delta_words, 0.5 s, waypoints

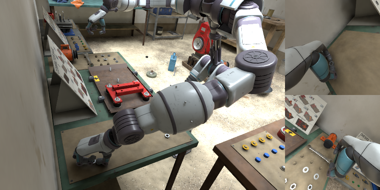R -287 431 1329, -1 100 0, -85 0 -53, 23, tips 24 28 133, 25 88 135, 9 54 93. L -112 609 404, 0 100 0, 100 0 3, 10, tips 24 -36 133, 26 -79 135, 8 -54 93. Base. Camera 608, 7 57 82, 99 -12 0

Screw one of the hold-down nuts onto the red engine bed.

R left 1 down 1 cw 1 open 1t500499501i500501500m500500499 L right 0 close 6t500497500i501506501m500501500 B501501500
